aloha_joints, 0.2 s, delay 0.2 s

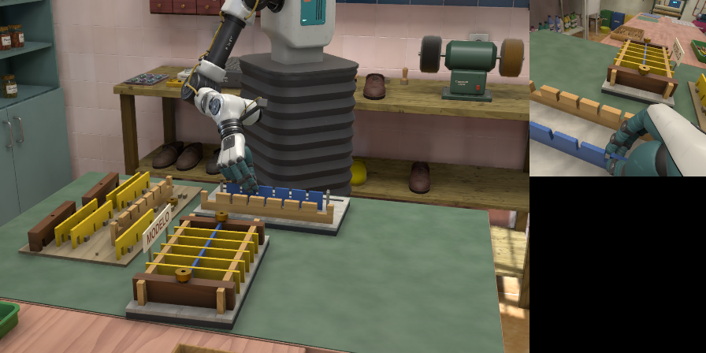R joints -5 31 102 15 -51 61, 474 -390 65, 33 33 -88, 75 -66 3, 2, tips 13 39 125, 23 56 126, 8 57 125, -10 38 59, -21 40 53. Torso joints 441. Base. Camera 1878 -1023 640, -85 40 -34, 43 90 0
[-0.087, 0.541, 1.788, 0.268, -0.899, 1.072, 0.02, 0.013, 0.039, 0.125, 0.023, 0.056, 0.126, 0.008, 0.057, 0.125, -0.010, 0.038, 0.059, -0.021, 0.040, 0.053, 0.441, 0.000, 0.000, 0.000]

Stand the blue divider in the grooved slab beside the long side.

[-0.088, 0.541, 1.789, 0.268, -0.898, 1.073, 0.17, 0.014, 0.032, 0.125, 0.023, 0.062, 0.125, 0.007, 0.063, 0.125, -0.010, 0.038, 0.062, -0.021, 0.040, 0.056, 0.441, 0.000, 0.000, 0.000]
